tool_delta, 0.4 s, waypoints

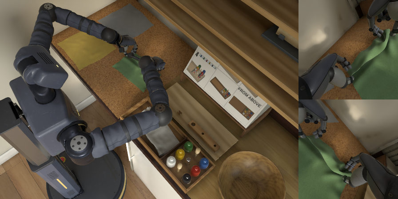R 25 1295 929, -1 100 -1, 51 1 86, 21, tips 15 29 125, 24 65 125, 6 65 125, -10 40 66, -21 39 59. L -109 1300 1058, 0 100 0, -85 0 -53, 22, tips 15 -28 124, 24 -65 125, 7 -66 126, -10 -40 66, -22 -39 60. Base. Camera 1332, 0 87 50, 100 0 0

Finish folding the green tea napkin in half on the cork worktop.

R500500519500500500501t500499500i499500501m500500500r500500500l500500500 L500500516t500500500i500500499m500500499r500500500l500500500 B500500500
